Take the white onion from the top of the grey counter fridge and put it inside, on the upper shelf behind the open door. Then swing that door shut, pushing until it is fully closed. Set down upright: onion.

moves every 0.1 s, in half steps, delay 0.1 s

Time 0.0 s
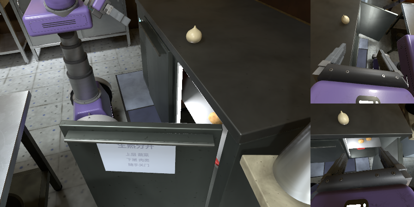C541 R470577461577564502525473407094e405470476 L472552580524563426403508476094e397472627

hold
R512504506501498502500
R532510517503496505500 L497500500
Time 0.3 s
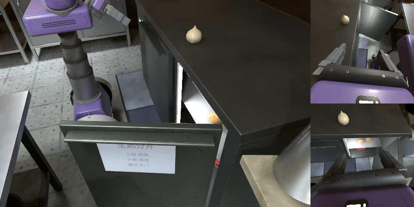C541 R470578461577564502525473407094e405470476 L472552580524563426403508476094e397472627

R553516526504494509500 L496500498
R568520538506490513500 L496500498
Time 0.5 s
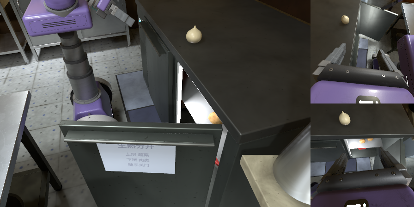C541 R475579463575565505528475407094e407470475 L471552580524563426403508476094e397471627

R580524544509488516500 L493500497
R584526546509488516500 L490500497
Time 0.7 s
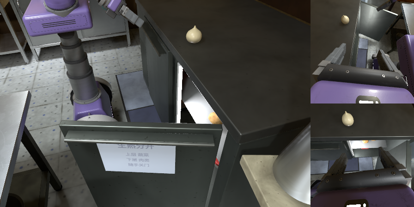C541 R483581468571569510533479408094e411472474 L471552580524563426403508476094e396471626

R583524544509488516500 L489500498
R583524544509488516500 L489500498
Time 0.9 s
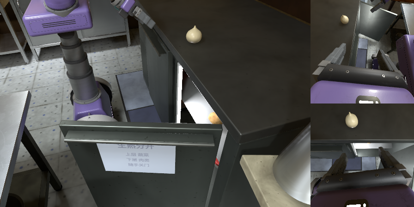C541 R492585473566573516538485409094e416475472 L470552580524563426403508476094e396471626

R583524544508490514500 L488500496
R580522544506490513500 L488500496
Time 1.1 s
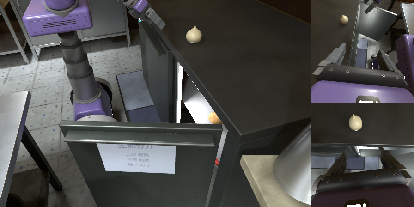C541 R502587478561577521544490411094e423479471 L468552580524563426403508476094e395471627

R580522544506490513500 L489500498
R582524543505494511500 L489500498
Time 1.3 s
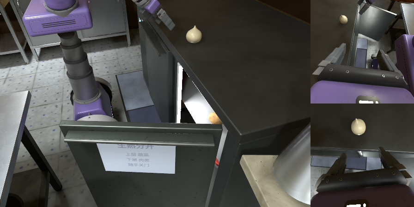C541 R511590483556579525548494412094e430483471 L467552579524563426403509476094e394470626

R582524543505496507500 L492500499
R579524542503496505500 L493500497
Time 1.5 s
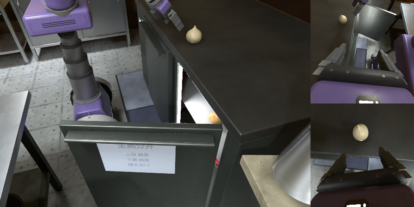C541 R520593488552580528550498413094e439487475 L466552579524563426403508476094e393470626

R569520535 L493500497
R550514526 L494500499
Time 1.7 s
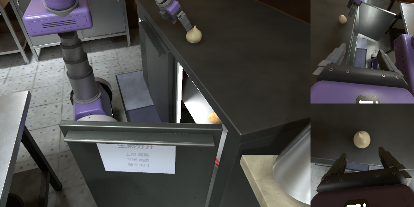C541 R528595493550581530551500414094e446492480 L465552579524563426403508476094e392470626

R530508515
L499500498
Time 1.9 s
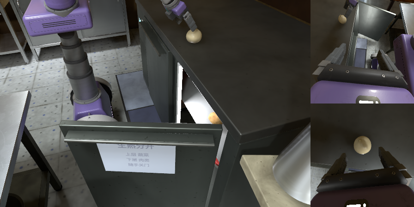C541 R533597495550581530551500414094e451495484 L465552579524563426403508476094e392469626

hold
hold
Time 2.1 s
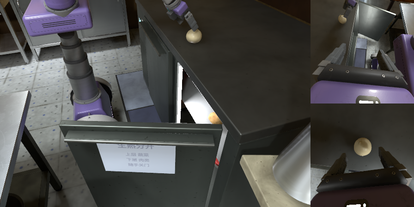C541 R534597496551581530551500414094e452496485 L465552578524563426403508476094e392469626

R500500500
R507508503
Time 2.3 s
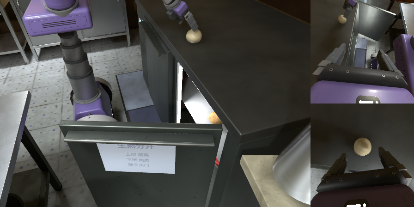C541 R534597495551581530551500414094e452496484 L465552578524563426403508476094e392469626

R516524508
R522540514
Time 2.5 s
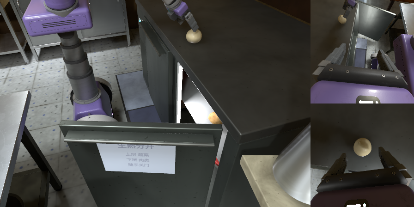C541 R535598496551581530551500414094e452497485 L465552578524563426403508476094e392469626

R529548516
R529550516
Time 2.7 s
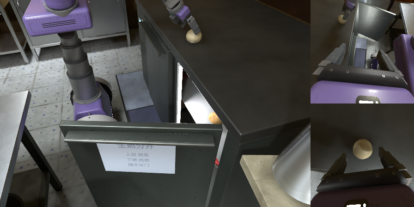C541 R538603498551581530551500414094e455501485 L465552578524563426403508476094e392469626

R530550518
R525542514500500500500
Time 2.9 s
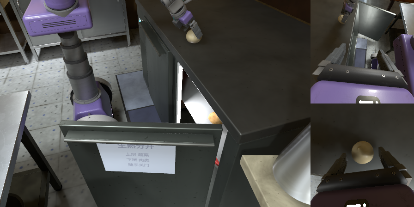C541 R541609499551581530551500414094e459506486 L465552578524563426403508476094e392469626

R518530512
R510518507
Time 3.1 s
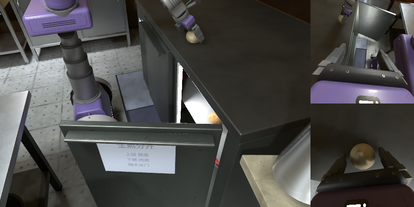C541 R544613501550581530551500414094e461511488 L465552578524563426403508476094e392469626

R504508502
hold
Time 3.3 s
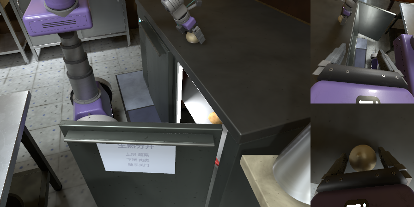C541 R545615502551581530551500414094e463514488 L465552578524563426403508476094e392469626

hold
R500500500500500500474
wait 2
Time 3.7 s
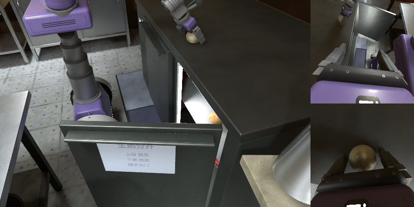C541 R545615502551581530551500414094e463514488 L465552578524563426403508476094e392469626

hold
hold
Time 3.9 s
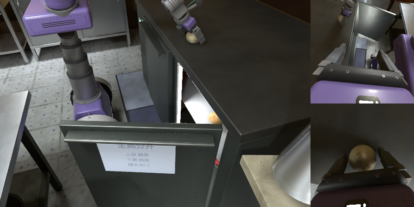C541 R545615502551581530551500414086e463514488 L465552578524563426403508476094e392469626

hold
hold
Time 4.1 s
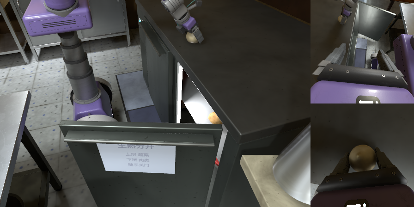C541 R545615502551581530551500414072e463514488 L465552578524563426403508476094e392469626

R500500500500500500495
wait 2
R495478496500500500492
R487456489500502500500
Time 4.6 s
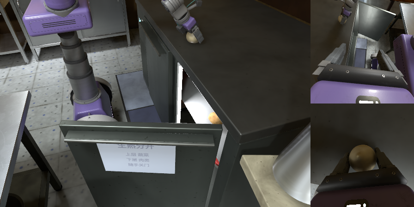C541 R544615502550581530551500414072e463514488 L465552578524563426403508476094e392469626

R470446475500506503500
R449452463499510506500
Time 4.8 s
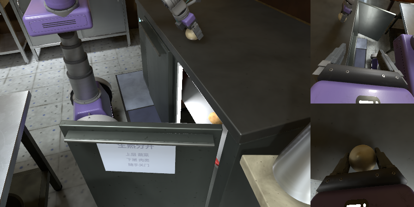C541 R543609500551581529550500413072e461509488 L465552578524563426403508476094e392469626

R432470452499514506500
R419492445497518507500
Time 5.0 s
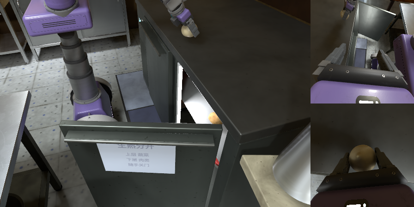C541 R536604495550582526546500411072e457503487 L465552578524563426403508476094e392469626

R412502442496522508500
R412506442497522510500
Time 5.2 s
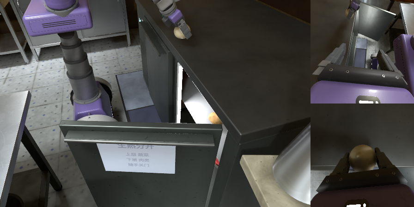C541 R527604489550584521539500408072e452497482 L465552578524563426403508476094e392469626

R418518440499518508500
R426532437497516507500
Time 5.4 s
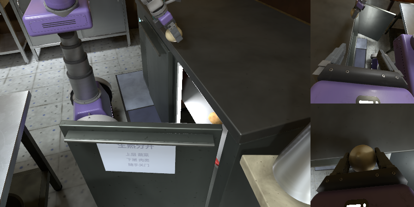C541 R517605482549586516531500405072e446494477 L465552578524563426403508476094e392469626

R443552437498514504500
R465562444500508503500
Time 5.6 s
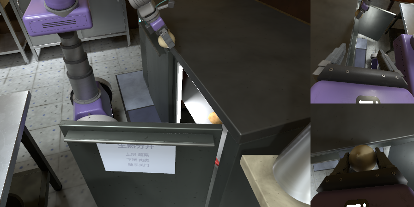C541 R510609475548587512525500403072e441495469 L465552578524563426403508476094e392469626

R483556456501504502500 L500500500
R496542473
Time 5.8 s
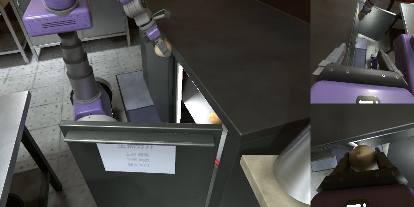C541 R507616469547587512523500403072e437501460 L465552578524563426403508476094e392469626

R498522487
hold
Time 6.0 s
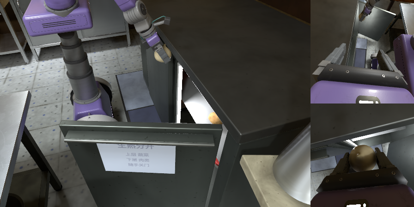C541 R506621467547587511523501403072e437506456 L465552578524563426403508476094e392469626

hold
hold
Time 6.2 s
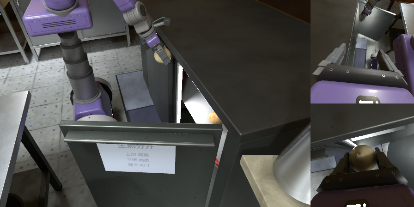C541 R506621466547587511522500403072e437507455 L465552578524563426403508476094e392469626

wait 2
R500502500 L500502500
R500508500e501508502 L500508500e500508500
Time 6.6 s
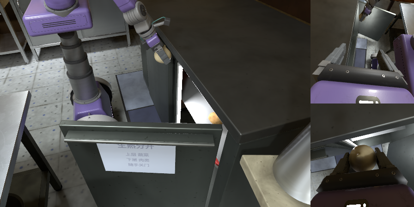C541 R506621467547587511522500403072e437507455 L465552578524563426403508476094e392469626

R500516500e501516502 L500518500e498518501
R500526500e500526503 L498526501e497528500
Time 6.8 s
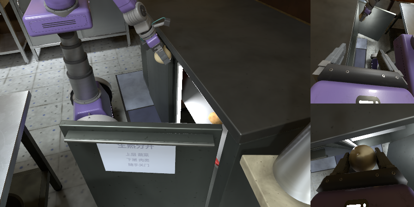C541 R506621466547587511523500403072e437508455 L465553578524563426403508476094e392470626

R500534500e498534501 L498534501e499534498
R498540501e499542498 L500542500e502540499
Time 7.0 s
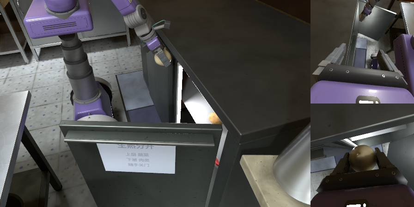C541 R507624466547587511522500403072e437511455 L465556578524563426403508476094e392473626

R500546500e498548494 L502548499e506544501
R500550500e498552494 L500550500e504544502
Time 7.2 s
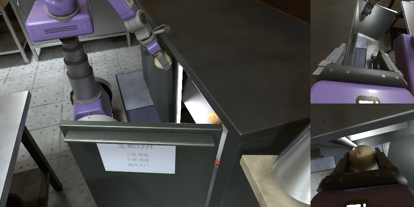C541 R506629466547587511523500403072e437516455 L465561579524563426403508476094e392477626

R500546500e499548496 L500546500e501542502
R500540500e499540498 L500542500e500540500
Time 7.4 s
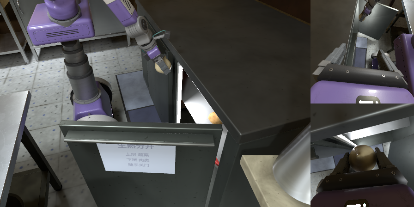C541 R506635467547587511523501403072e437522454 L465567578524563426403508476094e393483627

R500538500e500538500 L500540500e500540500
R500540500e499540498 L500540500e500540500
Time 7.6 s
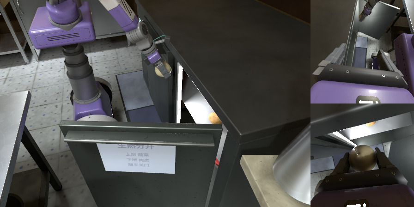C541 R507640467547587511523501403072e437527454 L465571578524563426403508476094e393487627

R500538500e500538500 L498538501e498540501
R499534498e500534503 L498536501e497538500
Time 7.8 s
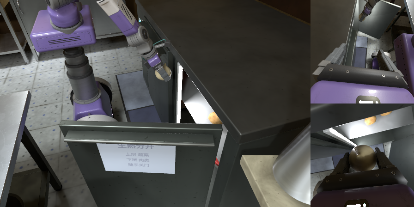C541 R507644467547587511523500403072e437531454 L465576578524563426403508476094e393492627

R500538500e500538500 L500540500e500540500
R500538500e500540500 L500540500e500540500
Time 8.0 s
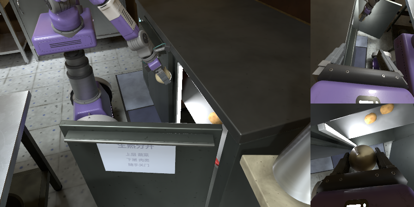C541 R507648467547587511523500403072e437535454 L464580578524563426403508476094e392496627

R500540500e499540498 L501540502e500540500
R498538501e500538500 L500538500e500540500
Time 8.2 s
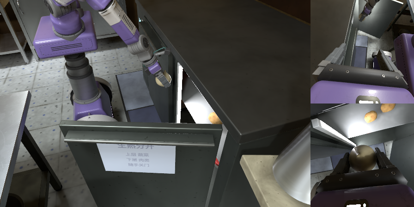C541 R507653467547587511523500403072e437540454 L465585578524563426403508476094e393501627

R498540501e500540500 L500540500e500540500
R500538500e500538503 L500538500e499540498
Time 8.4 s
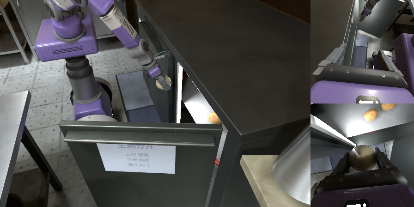C541 R506658467547587511523500403072e437545454 L465589578524563426403508476094e393505627

R499538498e500538503 L500540500e499540498
R500538500e500538500 L500540500e500540500
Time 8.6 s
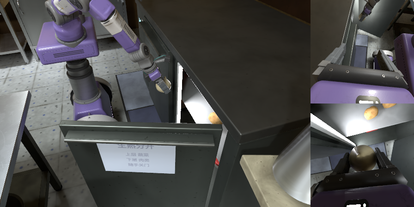C541 R506662467547587511522501403072e437549454 L465594578524563426403508476094e393509627

R500538500e500540500 L500540500e500540500
R500540500e500540500 L500542500e500540500
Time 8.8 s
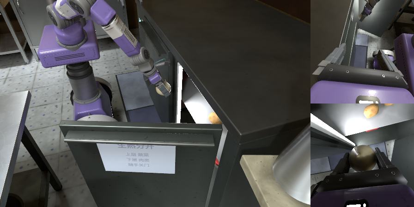C541 R506667467547587511523501403072e437553454 L465598578524563426403508476094e393514627

R500540500e499540498 L500542500e500540500
R500538500e500540500 L500540500e500540500
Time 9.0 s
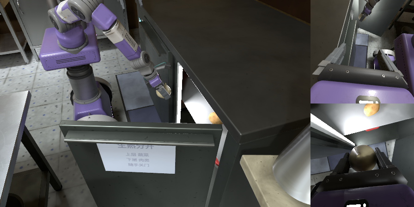C541 R506671467547587511522500403072e437558454 L465603578524563426403508476094e393519627

R499538498e500538500 L500538500e498540501
R500538500e501538502 L500538500e498540501
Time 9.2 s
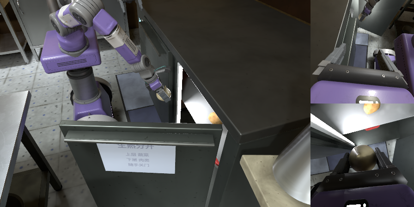C541 R506676467547587511522501403072e437563454 L465607578524563426403508476094e393523627

R500536500e500536503 L498536501e497538500
R500530500e500528507 L500530500e494536499
